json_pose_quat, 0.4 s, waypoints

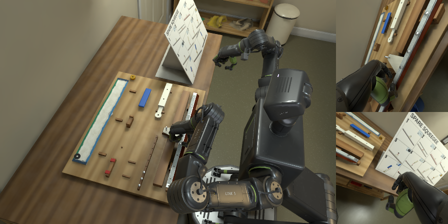R 257 -346 89, 0 1 -100, 98 -20 0, 7, tips 17 31 106, 18 63 108, 6 43 74, -10 40 66, -22 39 60. L 357 87 41, 0 37 -93, -94 31 13, 6, tips 17 -32 106, 18 -62 108, 6 -44 68, -10 -41 63, -22 -39 57. Base. Camera 289 621 945, 13 -59 -79, -96 -27 4
{"right": {"position": [0.257, -0.346, 0.089], "rotation": [0.002, -0.775, -0.631, -0.004], "gripper": 0.007, "thumb": [0.017, 0.031, 0.106], "index": [0.018, 0.063, 0.108], "middle": [0.006, 0.043, 0.074], "ring": [-0.010, 0.040, 0.066], "little": [-0.022, 0.039, 0.060]}, "left": {"position": [0.357, 0.087, 0.041], "rotation": [0.106, -0.566, 0.803, 0.154], "gripper": 0.006, "thumb": [0.017, -0.032, 0.106], "index": [0.018, -0.062, 0.108], "middle": [0.006, -0.044, 0.068], "ring": [-0.010, -0.041, 0.063], "little": [-0.022, -0.039, 0.057]}, "base": [0.000, 0.000, 0.000]}

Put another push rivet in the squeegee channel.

{"right": {"rotation": [0.003, -0.775, -0.632, -0.003], "gripper": 0.008, "thumb": [0.017, 0.030, 0.108], "index": [0.017, 0.064, 0.108], "middle": [0.006, 0.044, 0.074], "little": [-0.022, 0.039, 0.059]}, "left": {"position": [0.367, 0.106, 0.061], "thumb": [0.017, -0.032, 0.107], "middle": [0.006, -0.044, 0.073], "ring": [-0.010, -0.041, 0.066], "little": [-0.022, -0.039, 0.059]}}
